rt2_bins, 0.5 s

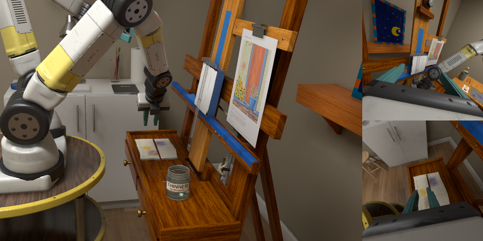R 469 181 954, 3 59 -81, 100 -3 1, 26. L 421 195 1258, 67 -70 -24, -71 -70 6, 110. Camera 211 -1227 1432, 24 92 -31, 97 -24 5

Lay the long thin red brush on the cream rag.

0 117 116 144 128 128 128 195 128 128 128 128 128 128 0
